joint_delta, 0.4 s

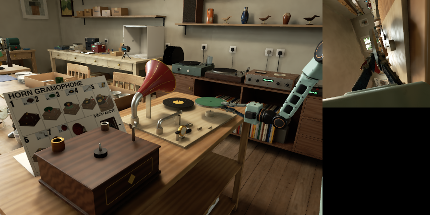R joints 68 54 16 112 -55 -72 -86, 561 -381 892, 99 -11 2, 2 0 -100, 10. Torso joints 251. Base. Camera 174 780 1291, 54 -78 -33, -82 -57 2

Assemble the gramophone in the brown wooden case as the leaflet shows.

R503509504497500476492490 B500500500
